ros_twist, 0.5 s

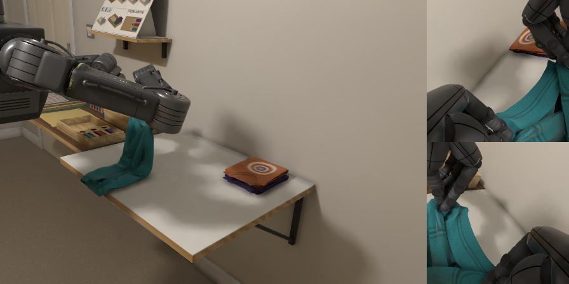R 505 -61 996, -6 12 -99, 93 37 -1, 0, tips 10 44 101, 19 34 103, 0 46 109, -11 38 102, -23 40 92. L 512 63 996, -6 -13 -99, -93 38 0, 0, tips 12 -42 102, 20 -47 107, 3 -41 105, -11 -38 102, -23 -40 91. Base. Camera -228 -1042 1385, 69 63 -35, 69 -72 7

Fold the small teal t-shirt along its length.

right_twist: {linear: {x: -0.077, y: 0.000, z: -0.005}, angular: {x: 0.06, y: -0.19, z: 0.04}}
right_gripper: {position: 0.000}
right_thumb: {thumb_x: 0.000, thumb_y: 0.000, thumb_z: 0.000}
right_index: {index_x: 0.000, index_y: 0.000, index_z: 0.000}
right_middle: {middle_x: 0.000, middle_y: 0.000, middle_z: 0.000}
right_ring: {ring_x: 0.000, ring_y: 0.000, ring_z: 0.000}
right_little: {little_x: 0.000, little_y: 0.000, little_z: 0.000}
left_twist: {linear: {x: -0.076, y: 0.000, z: -0.006}, angular: {x: -0.05, y: -0.19, z: -0.04}}
left_gripper: {position: 0.000}
left_thumb: {thumb_x: 0.000, thumb_y: 0.000, thumb_z: 0.000}
left_index: {index_x: 0.000, index_y: 0.000, index_z: 0.000}
left_middle: {middle_x: 0.000, middle_y: 0.000, middle_z: 0.000}
left_ring: {ring_x: 0.000, ring_y: 0.000, ring_z: 0.000}
left_little: {little_x: 0.000, little_y: 0.000, little_z: 0.000}
cmd_vel: {linear: {x: 0.000, y: 0.000}, angular: {z: 0.000}}
